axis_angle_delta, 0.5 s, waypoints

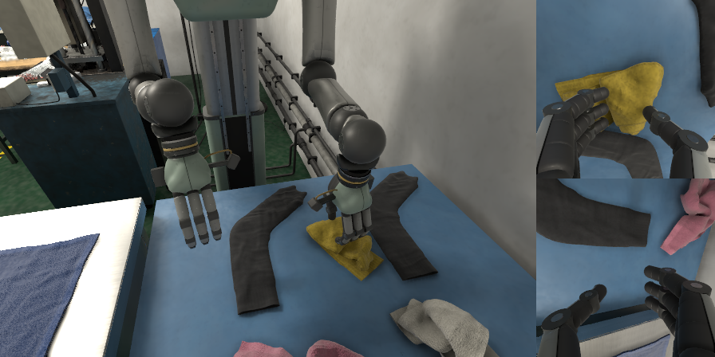R 525 -127 981, 37 6 -93, 92 14 37, 50, tips 0 -35 145, 23 32 146, 0 33 147, -23 33 146. L 510 174 900, -9 2 -100, -98 -20 8, 45, tips 0 32 145, 23 -30 147, 0 -30 147, -23 -30 146. Base. Camera 898 -68 1378, -77 15 -62, 21 98 -2

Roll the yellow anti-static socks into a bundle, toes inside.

right position: -0.1 0.0 0.0; gripper: 5.0; thumb: 0.0 -0.1 0.0; index: 0.0 0.1 0.0; middle: 0.0 0.0 0.0; ring: 0.0 0.0 0.0
left position: -2.5 -0.5 1.7; rotation: -0.24 -0.97 0.00 17.4; thumb: 0.0 0.1 0.0; index: 0.0 0.0 0.0; middle: 0.0 0.0 0.0; ring: 0.0 0.0 0.0
base: 0.0 0.0 0.0
